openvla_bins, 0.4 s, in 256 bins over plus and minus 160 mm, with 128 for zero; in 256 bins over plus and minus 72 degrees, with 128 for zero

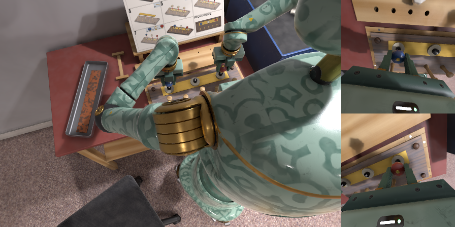R 224 -194 920, 2 38 93, 99 -12 2, 33. L -8 -131 900, 2 39 92, 99 -12 3, 33. Base. Camera 865, -3 -38 -92

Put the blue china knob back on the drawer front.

128 128 129 128 128 128 0 128 128 130 128 128 128 53 128 128 128
